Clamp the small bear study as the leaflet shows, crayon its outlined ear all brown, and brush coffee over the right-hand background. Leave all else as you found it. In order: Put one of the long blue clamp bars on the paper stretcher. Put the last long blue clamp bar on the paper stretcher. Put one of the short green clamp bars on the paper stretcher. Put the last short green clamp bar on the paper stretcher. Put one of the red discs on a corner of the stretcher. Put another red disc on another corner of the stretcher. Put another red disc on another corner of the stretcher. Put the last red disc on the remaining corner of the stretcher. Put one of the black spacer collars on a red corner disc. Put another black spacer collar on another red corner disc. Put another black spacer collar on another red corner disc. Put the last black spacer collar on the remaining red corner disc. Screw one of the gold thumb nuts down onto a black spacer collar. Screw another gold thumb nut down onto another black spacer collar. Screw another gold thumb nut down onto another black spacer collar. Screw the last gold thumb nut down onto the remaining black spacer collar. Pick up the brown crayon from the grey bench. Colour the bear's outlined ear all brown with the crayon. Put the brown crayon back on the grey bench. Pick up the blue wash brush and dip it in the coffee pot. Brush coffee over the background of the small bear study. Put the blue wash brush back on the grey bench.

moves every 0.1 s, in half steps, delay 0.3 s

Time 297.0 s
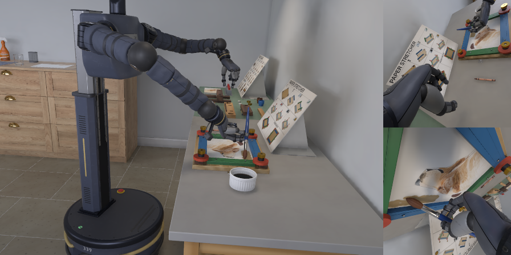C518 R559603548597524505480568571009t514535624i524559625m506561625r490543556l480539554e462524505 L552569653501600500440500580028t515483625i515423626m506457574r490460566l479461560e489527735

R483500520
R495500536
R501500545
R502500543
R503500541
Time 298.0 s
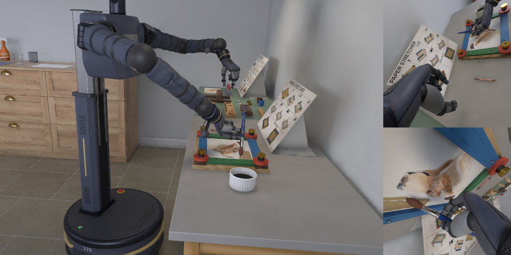C518 R557603557597524505480568571009t514535624i524559625m506561625r490543556l480539554e462525505 L552569653501600500440500580028t515483625i515423626m506457574r490460566l479460560e489527735

R511500544
R509500540
R494500510
R478498478
R479498473
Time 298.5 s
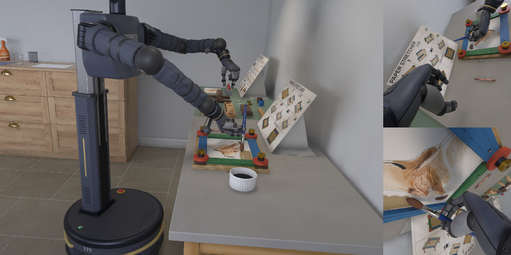C518 R559603568597524505480568571009t514535624i524559625m506561625r490543556l480539554e467527511 L552569653501600500440500580028t515483625i515423626m506457574r490460566l479461560e489527735

R491500488
hold
hold
hold
hold
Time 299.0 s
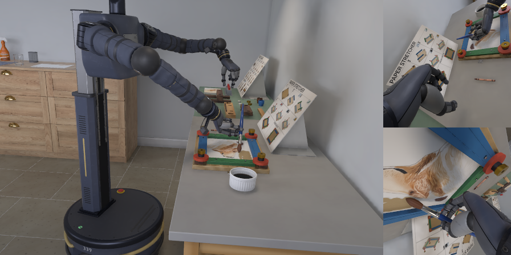C518 R556603566597523505480568571009t514535624i524559625m506561625r490543556l480539554e465527508 L552569653501600500440500580028t515483625i515423626m506457574r490460566l479460560e489527735

R494498483
R490500466
R488500458
R487500460
R487500460
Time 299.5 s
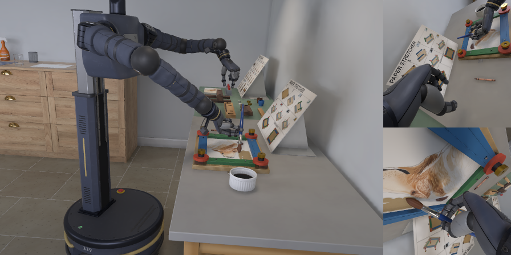C518 R556603564597524504480568571009t514535624i524559625m506561625r490543556l480539554e464527507 L552569653501600500440500580028t515483625i515423626m506457574r490460566l479461560e489527735

R489500461
R490500466
R489500475
R485500482
R481500489
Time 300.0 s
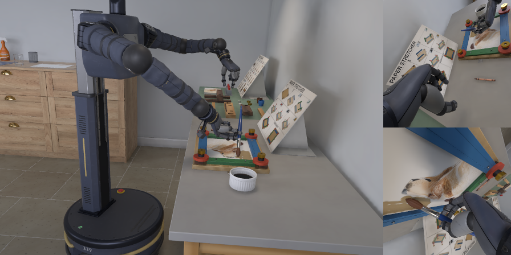C518 R553603553597524505480568571009t514535624i524559625m506561625r490543556l480539554e459525502 L552569653501600500440500580028t515483625i515423626m506457574r490460566l479460560e489527735

R473500495
R465500505
R463500508
R465500512
R468500511e473514486
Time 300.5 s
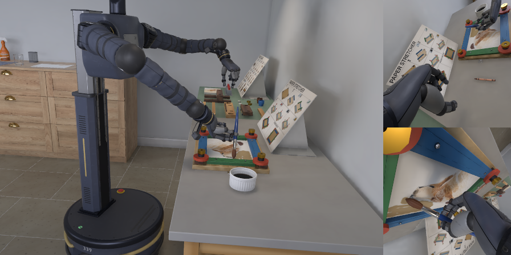C518 R547603549597524505480568571009t514535624i524559625m506561625r490543556l480539554e454525498 L552569653501600500440500580028t515483625i515423626m506457574r490460566l479461560e489527735

R468500511e473512486
R474500517e484512493
R483500525e492512498
R488500535e500518504
R489500542e504522509
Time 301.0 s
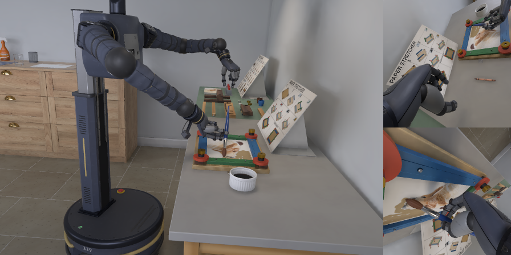C518 R538603552597524504480568571009t513535624i524559625m506561625r490543556l480539554e447528494 L552569653501600500440500580028t515483625i515423626m506457574r490460566l479461560e489527735

R491500543e507522511
R489500542e505518508
R481500533e498518503
R471500525e488516497
R470500519e485518498
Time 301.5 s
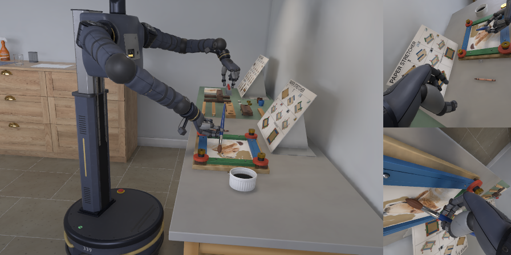C518 R535603562597524505480568571009t514535624i524559625m506561625r490543556l480539554e447532495 L552569653501600500440500580028t515483625i515423626m506457574r490460566l479461560e489527735

R474500520
R476500525
R478500524
R486500501
R494500471
